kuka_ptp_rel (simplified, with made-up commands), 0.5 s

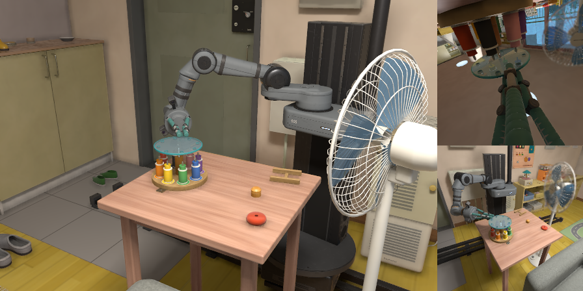R joints 66 -21 69 89 46 114 -47, 588 -196 117, 62 78 1, -67 54 -51, 11. Torso joints 627. Base. Camera 1428 682 550, -71 -61 -36, -65 76 0

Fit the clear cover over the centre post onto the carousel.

PTP_REL {A1 -0.22, A2 0.02, A3 1.42, A4 -1.27, A5 -0.44, A6 0.54, A7 -0.49}
GRIP(0.0)
